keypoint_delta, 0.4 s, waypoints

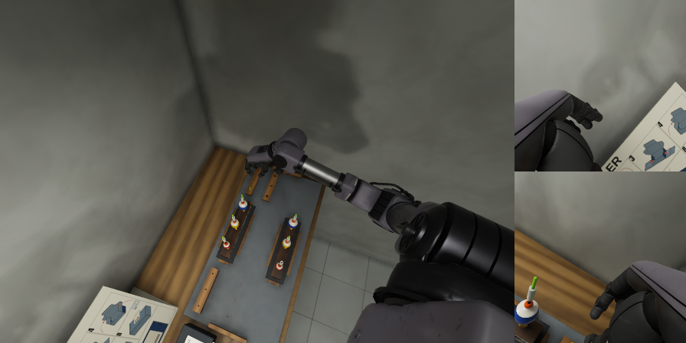R -5 770 432, -5 99 -11, -93 -1 36, 8, tips 15 30 125, 22 62 126, 5 43 74, -11 40 66, -27 38 59. L -434 591 -174, 0 100 0, 81 0 -58, 96, tips 15 12 123, 26 -105 124, 5 -106 125, -16 -106 122, -40 -102 103. Base. Head -54 60. Camera 987, 0 87 50, 100 0 0

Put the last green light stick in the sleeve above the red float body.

R476585527497501503503501495t500500500i500500500m500500500r500500500l500500500 L500500500501500500501500500t500500500i500500500m500500500 B500500500
